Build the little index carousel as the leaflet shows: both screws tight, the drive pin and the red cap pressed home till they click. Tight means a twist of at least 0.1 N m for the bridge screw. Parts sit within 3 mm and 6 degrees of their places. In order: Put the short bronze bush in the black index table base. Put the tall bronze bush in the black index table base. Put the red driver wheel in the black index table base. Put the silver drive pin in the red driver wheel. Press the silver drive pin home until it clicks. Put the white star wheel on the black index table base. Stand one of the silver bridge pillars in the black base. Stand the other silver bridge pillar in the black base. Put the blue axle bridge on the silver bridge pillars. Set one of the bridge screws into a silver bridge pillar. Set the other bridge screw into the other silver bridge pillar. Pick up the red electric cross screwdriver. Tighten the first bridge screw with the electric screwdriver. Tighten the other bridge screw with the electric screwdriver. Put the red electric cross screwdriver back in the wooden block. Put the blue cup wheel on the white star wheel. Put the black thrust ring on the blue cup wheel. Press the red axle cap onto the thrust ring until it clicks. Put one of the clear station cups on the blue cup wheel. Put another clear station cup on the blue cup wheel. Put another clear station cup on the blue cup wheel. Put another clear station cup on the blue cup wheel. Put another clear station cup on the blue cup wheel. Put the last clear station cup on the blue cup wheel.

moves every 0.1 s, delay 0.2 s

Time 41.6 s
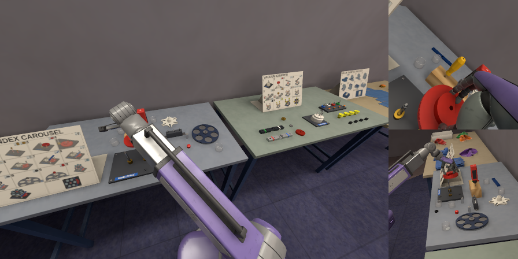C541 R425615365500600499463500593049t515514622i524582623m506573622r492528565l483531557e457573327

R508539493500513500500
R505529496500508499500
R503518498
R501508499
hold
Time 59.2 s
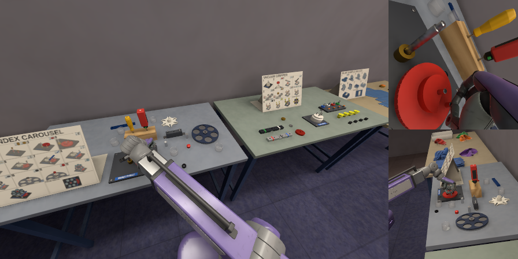C542 R435652368536593508462507592000t517542601i520550600m507532571r492528565l483531557e450606325

hold
hold
hold
hold
hold
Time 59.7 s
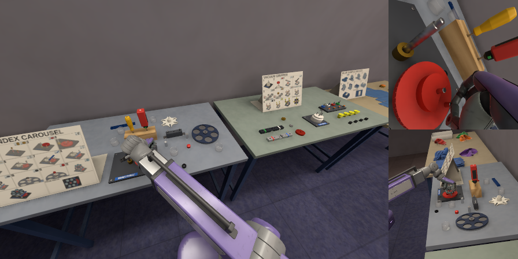C541 R439650367536593508461507592000t517542601i520550600m507532570r492529564l483531557e455604324

R501504500
R501506500
Rt503517489i503486489m500500499r500500497l500500499
Rt503512493i503490492m500499497l500500497
Rt502507496i502494495r500499497
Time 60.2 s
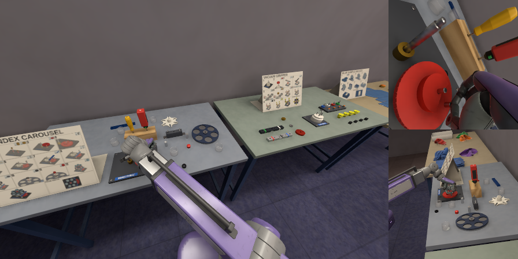C541 R439650367536593508461507592000t517542601i520550600m507532570r492529564l483531557e455604324

Rt501502500i501499499m500499497r500499497l501500498
Rt500498502i500502501m500500499l501500500
R502504500t500498502i500503501m500501503r499501502l501500504
R502506500t501506498i501496498m500502507r499502505l501500507
Rt503514493i503489493
Rt504518489i504486490m500501503r500501500l501500503
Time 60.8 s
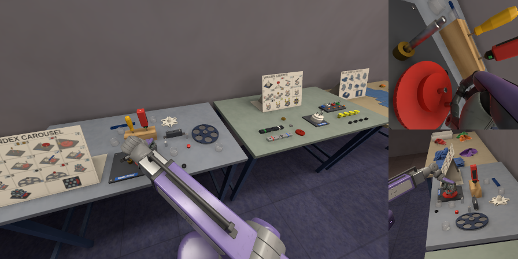C541 R439651367536593508461507592000t517541600i521551599m507531568r492528561l483531554e455604324

Rm500500499r500500497l501500500
Ri504486490m500500497l501500499
hold
R502506501i504485490l500500499
R502507501t504518489
R502509500t504519489
Rr500500498
hold
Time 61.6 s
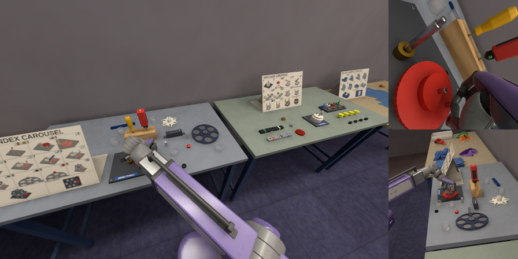C542 R435653369536593508462507592000t517542600i521551599m507533571r492529564l483530557e450606325

Rt503516491i503487491m500499498l501501499
Rt502512494i502490494r500499497l501500497
Rt502507498i502494497m500499498
R502508501t501502501i501499500m500499498l501500498
R502507501t500498503i500502502l501500500
R503506501t501502501i501499501m500501503r499501502l501500504
R503504501t502510496i501492496m500501506r499501504l501500506
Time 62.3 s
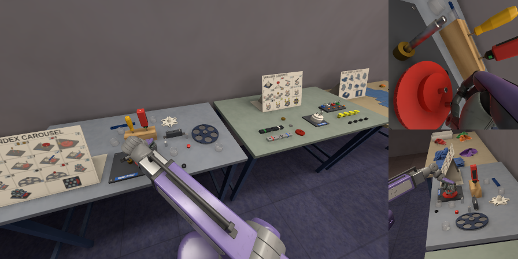C542 R435653369536593508462507592000t517542600i521551598m507532568r493528561l483531554e450606325

Rt503517491i503486491m500501505r499501503
Rt504518490m500500501r499501500l500501502
R503504501i503485490m500500498r500500498
Rt504518489r500500497l500500499
hold
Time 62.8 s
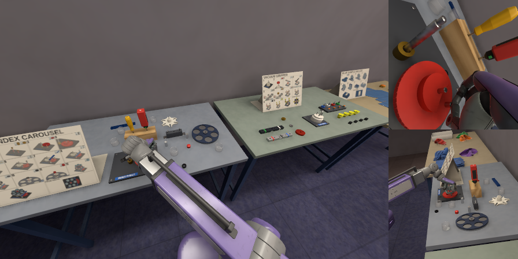C542 R435652369536593508462507592000t517542600i520551599m507532572r492529565l483531558e451606325

Rt504519489m500500499l501500500
hold
hold
Rt504519488
hold
hold
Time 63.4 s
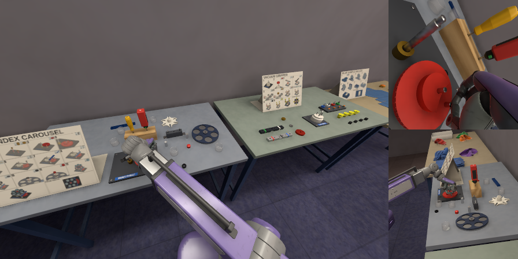C542 R436653369536593508462507592000t516542601i520551600m507532570r492529564l483531557e451606325

hold
hold
hold
Ri504484488
hold
hold
Ri504485487
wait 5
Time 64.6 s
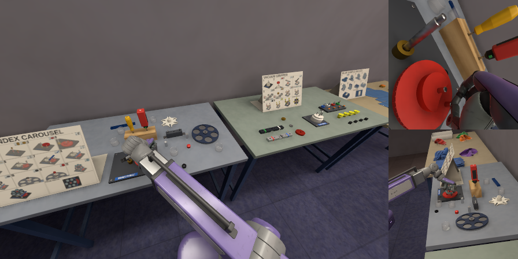C541 R440651368536593508461507592000t516542601i520550601m507532570r492529564l483531557e455604324

R502505501
R502506501
hold
hold
R502507500
R502508500
R501509500
R501510500
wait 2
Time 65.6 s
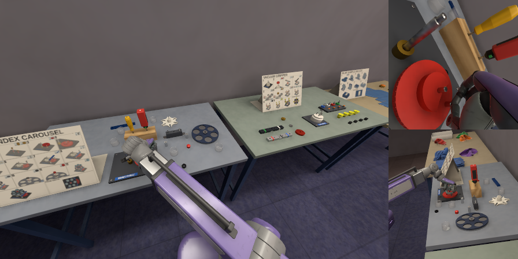C542 R435653369536593508462507592000t516542601i520550600m507532570r492529564l483531557e450607325

R501511501
hold
R502512500
R502513500
hold
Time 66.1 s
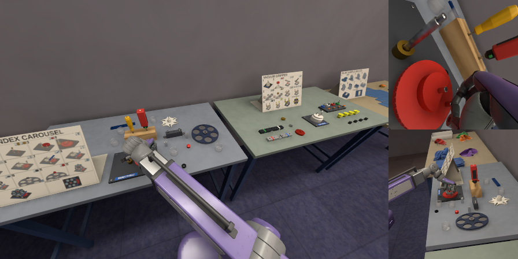C542 R435653369536593508462506592000t516542600i520550600m507532570r492529564l483531557e450607326

hold
R501510501
R501507501
R501504500
R501502500
R502502499
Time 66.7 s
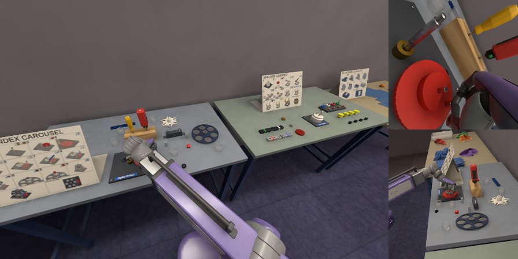C542 R435653369535593508462507592000t516542600i520551599m507532570r492529564l483531557e450607326

R503502498
R504503497
R504503496
R503503496
R503503496
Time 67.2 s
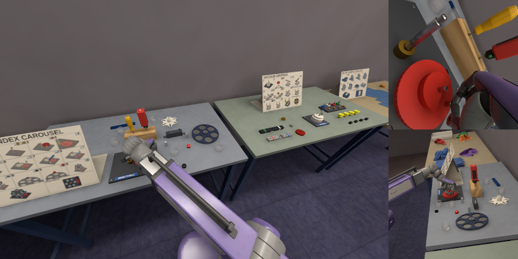C541 R440651367536593508461507592000t516543601i520551600m507532570r492529564l483531557e456604324

R503503497
hold
R502503498
hold
hold
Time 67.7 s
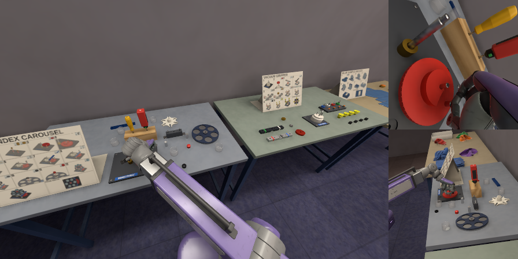C541 R440651366536593508461507592000t516543601i520551600m507532570r492529564l483531557e456604322

hold
R502505500
R502507500
R502509499
R502510499
R502511499
hold
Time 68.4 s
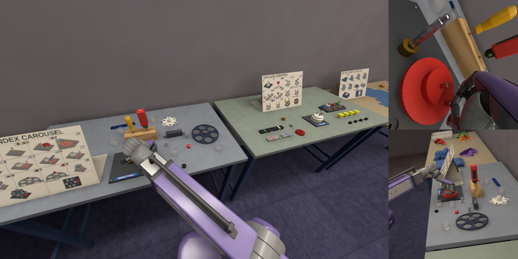C542 R437653366536593508463507592000t516543601i520551600m507532570r492529564l483531557e452607323

hold
R501507500t504515492i503487491l501500500
R501504500t503511495i502490494
R502501500t503509497i502492496
R502499499t502507498i501493497
R502497499t502506498i501494497
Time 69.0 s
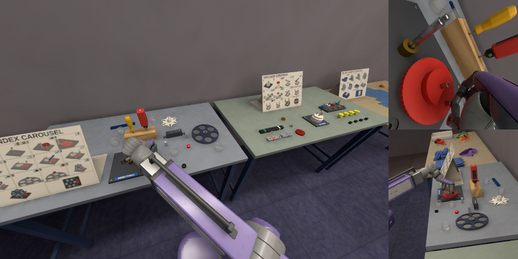C542 R436653366536593508462507592000t516543601i520551600m507532570r492529564l483531556e452606323

R502496500t502505498i501495497l500500501
R501496500t502501499i500500499m499500504r499500503l500500502
Rt501493501i499509502m499502509r499501506l500500505
R501499500t501488501i498515504m499502513r499502512l500500511
Rt501489501i498514504m500502511l500502511
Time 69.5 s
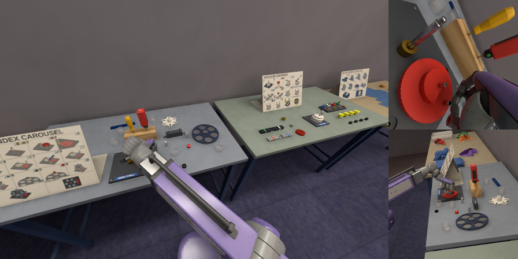C541 R441649365536593508461507592000t516541602i520552601m507532572r492529565l482531557e457603322

Rt501492501i498509502m500503508r500501507l500502508
Rr500501503l500502505
Rl500501502
Rl500500502
hold
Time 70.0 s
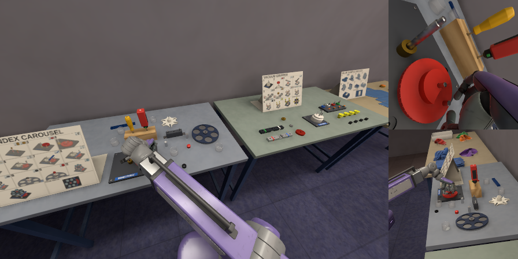C541 R441649365536593508461507592008t518529604i518568605m506536586r491531578l482532570e457603322

hold
R499502499i500499500
R496505498t500501500i500498500
R496507499l501500500
R498507499t500504499i501496498m500499497r500499496l501500497
Rt499500500i500499500m500500501r500500499l500501500
Rt500502499i501497499m500499499r500499499l501500500
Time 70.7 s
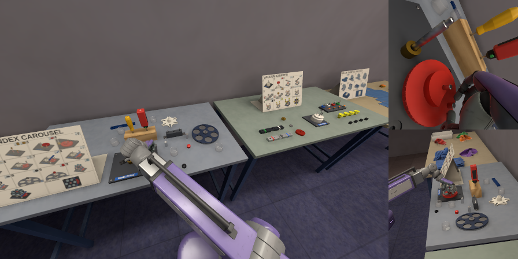C541 R439652365537593508461507592007t518529604i518566605m506536586r491532578l482532570e456605322

Rt500499501i500501501m500500502r500500502l500500502
Rt500502501i500498500r500500501
Rt500504501i500496500
hold
Rt500504500i501496500
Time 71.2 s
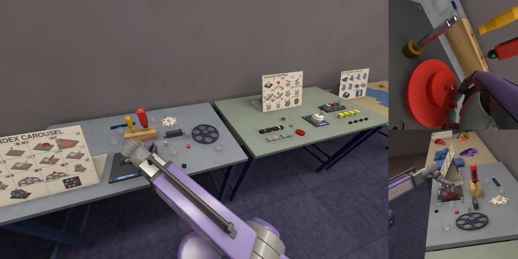C541 R439652365536593508461507592003t518531604i518564604m507536586r491531578l482532570e455606322

Ri501495499
Rt500502500i501495499
Rt500499499i500498499
Rt500500498m500500499r500500499
Rt500503497i500497497m500499496r500499496l501500497
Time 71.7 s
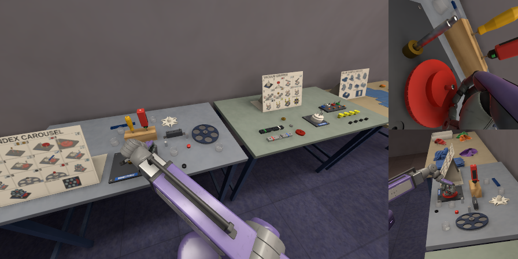C541 R439652365536593508461507592000t518536605i519557604m507536587r491531578l482532570e455606321

Rm500498496l502499496
Rt500505499i501495498m500498496r500499496
Rm500498496r500499496l502500496
Ri501495498m500498496r500499496l502500496
Rm500499496r500499496
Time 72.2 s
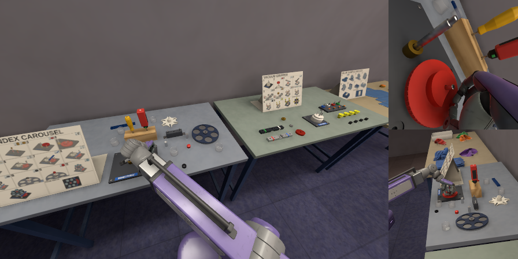C541 R439652365536593508461507592000t518537603i519557603m507534582r492530575l483531566e455606321

Rm500499496r500499496l501499496
Rt501504497m500499496r500499496l500499496
R501499500m500499496r500499496
R501498500m500499496r500499496l500500498
R501497500t500503498m500500496r500500496
R501497500
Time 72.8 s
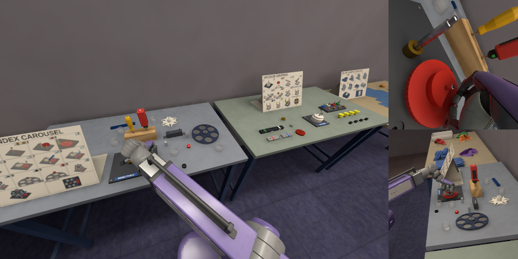C541 R439652365536593508461507592000t518537604i519557604m507532576r492529569l483530559e455606322

R501497500m500501498r500500497l500501499
hold
Rm500501498r500500497
R501498500
hold
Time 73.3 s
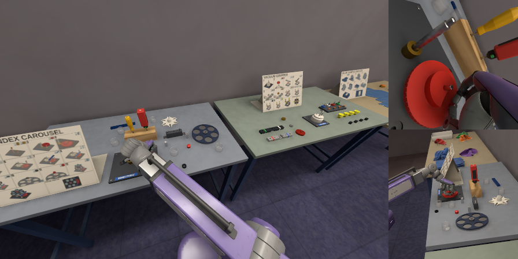C541 R439652365537593508461507592000t518537604i519557604m507533571r492528565l483531557e455605322

hold
Rt500505497i501493496
R501497500t500506496
R500496499t500507496i502492495
hold
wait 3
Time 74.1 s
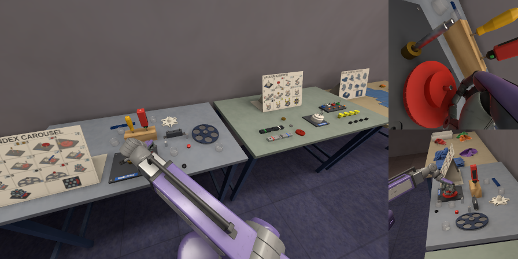C541 R439651365537593508461507592000t518537604i520556604m507533570r492528564l483531556e455605321

R501499500
R501500500t500506497i500494497
Rt500502499i500498499r500500499
R501500500t500499500i500501500r500500501
Rr499500500
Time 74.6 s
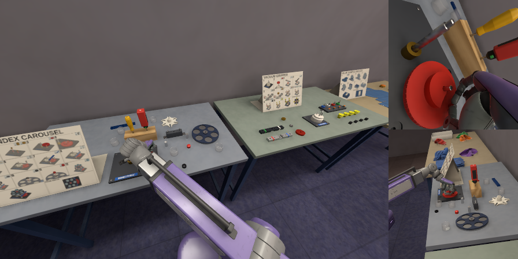C541 R439651365537593508461507592000t518537604i521555603m507533570r492528564l483531556e455605322

Rt500499500i500501500r500500499
Rt500498500i500501500r500500499
Rt500496500i500503500
Rt500493499i499508501m500500505r500500503l500500504
Rt500493499i498509501m500501510l500500505
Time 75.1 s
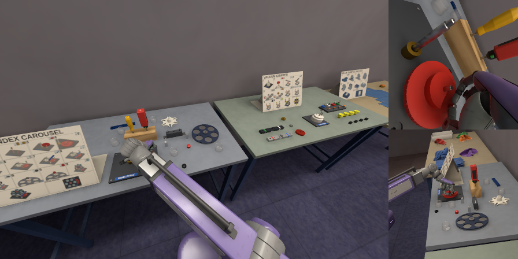C541 R439651365536593508461507592000t518535605i521558604m507533570r492528565l483531557e455605322

Rt500496500i498506501m500502511r499502507l500500509
Rt499499500i498502500m499503510r499501506l500500505
Rm499502507l500500506
Rm500502505r500501503l500500505
Rr500501503
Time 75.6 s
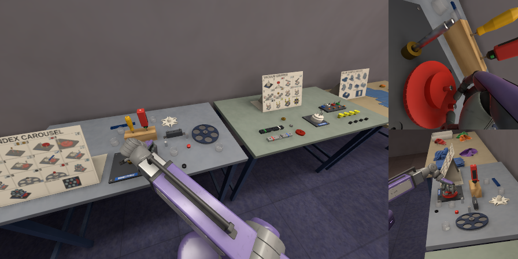C541 R439651365536593508461507592007t518528604i519566605m506535583r492529573l482531564e455605322

Rr500501503l500501502
Rr500501502l500501502
hold
Rr500501501l500501502
hold
R501495499
R501490499
R501483500
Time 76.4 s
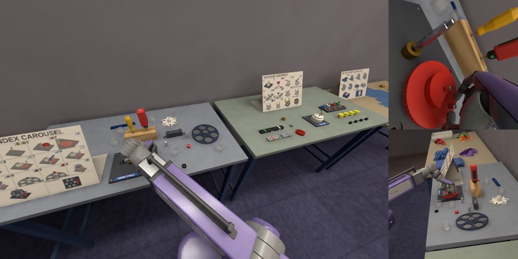C541 R439651365536593508461507592008t517528604i518566605m507536586r492532578l482532570e455605322

R501479500
R501481500
R501487500
R501493500
hold
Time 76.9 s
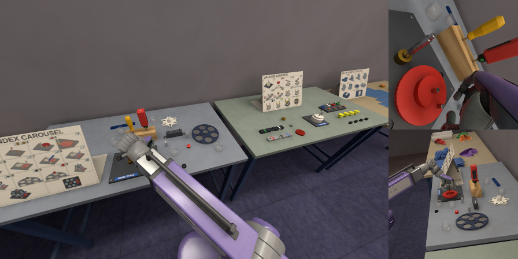C541 R439643365536593508461507592008t517528604i518566605m507536586r492532578l482532570e455598322

hold
hold
R501503500501501500500
R501507500502502501500
R502512500503503502500
R503516501504505502500t500501500
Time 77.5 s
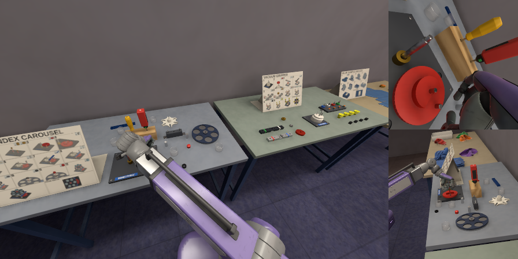C541 R439643365537593508461507592008t517528604i518566605m507536586r492532578l482532570e455598322

R502517501504504501500t500503499i500498499r500499499
R501515500503503501500t500501500i499499500
R501512500t500501500i500499500r500500499
R501508500t500503499i500496499m500499497r500499497l501500498
R501504500t501500500i500499500m499500500r499500500l500500501
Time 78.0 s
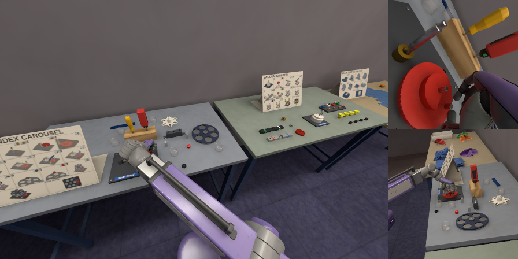C541 R439650365535593512467501594005t517530603i518565604m507536586r492531578l482532570e455605320

Rt500500501i500501500r500500501
Rt500499501i500502501
Rt499503500i500497500m500500501l501501501
R501500500t500505500
Ri500496500
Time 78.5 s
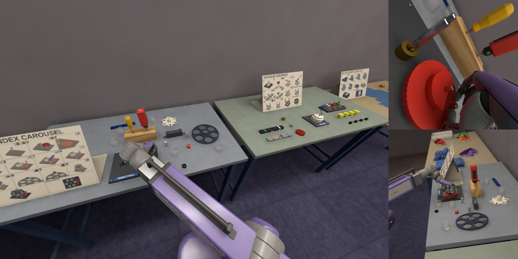C541 R439653365535593512468500595004t518531604i518564604m506536586r491531578l481532571e455608320

Rt500503500i500496499
Rt500498500i500496500
Rt500497500i501496499
Ri500496499
Ri501496499
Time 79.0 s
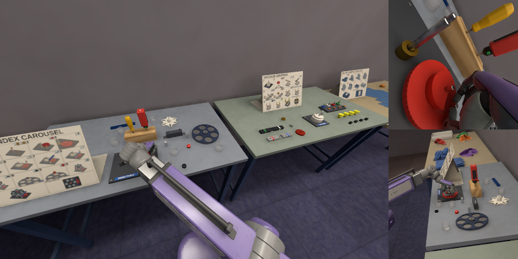C541 R439653365535593512468500595000t517535604i519559604m506536586r492531579l482532571e455608320

Rt500501500i500499500r500500499
Rt500504499i500498499m500500499r500500497l500500499
Ri500499499m500498496r500499496l501499496
Ri501497499r500499496
Rm500498496r500499496l501499496
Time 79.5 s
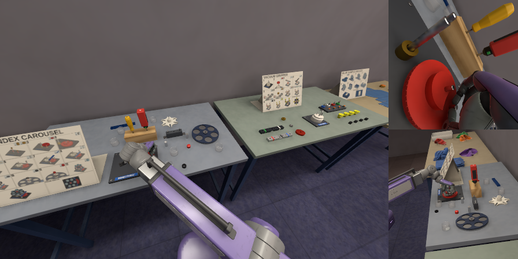C541 R439653365535593512468500595000t517533604i519555603m506536586r492531578l482532570e455608320

Rm500499496r500499496l501500497
Ri500497498r500499496
hold
hold
hold
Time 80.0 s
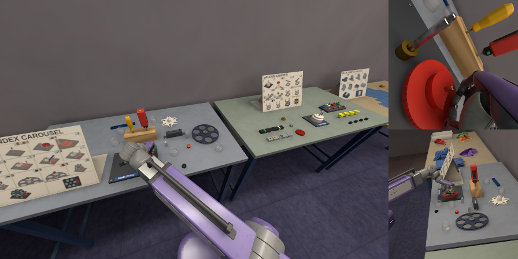C541 R439653365535593512468500595000t517535604i520555603m506534580r492530573l483531564e455608320

hold
R502500500
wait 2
R501499500501500498500t500502499m500500498r500500497l501500500
R500498500501499496500i501496498l501500499
R500497500501493497500i501497498m501499497r500500497l501500498
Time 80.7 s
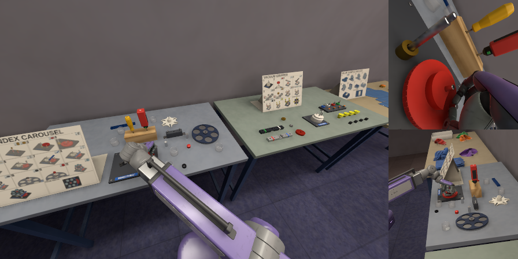C541 R440653365535593512468500595000t517535604i519555603m506534580r492530572l483531564e455608320

R500497500501487499500t500501499m500500499l501500500
R501498499500484500500i500497498
R501498499500485500500m500500501
R501499500500496501500
R501499500500509501500t499502498i501495497m500500499
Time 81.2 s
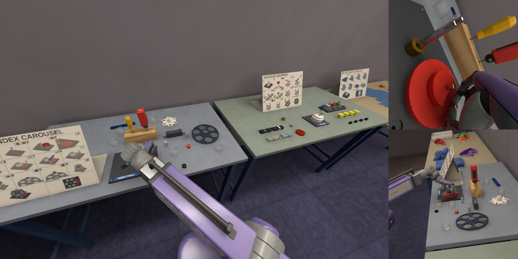C541 R439652365537591518456500590000t518536604i520556603m507533577r492530570l483531562e458608318

R501499500500516500500t499501499i501496498r499500498l501500500
R501499500500517500500m500500499
R501498500500517500500r500500499l500500501
R501498500500517500500m500500501r500500499
R501499500500517500500
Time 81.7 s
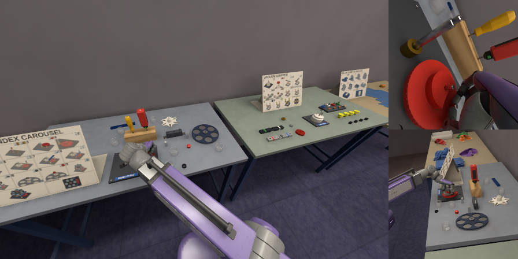C541 R439652365538592514465500594000t518535604i520556603m507534577r492530569l483531562e454607319

R501499500500515500500
R501498500500503500500
R501498500500491500500
R502499499500484500500
R501499500500484500500
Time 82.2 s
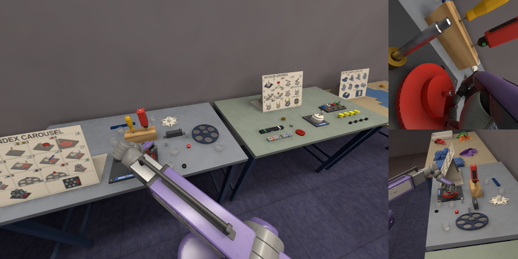C541 R440652365540592505487500599000t517535605i520555603m507533577r492530569l482531562e448607321

R501498500500490500500t500502498m500500499l501500500
Rt500503498i501496498m500500498r500500497l501500499
Ri501495497m500499497r500500496l501500498
Rt500504497m500499496l501500497
R501499500500499500500m500499496r500500496
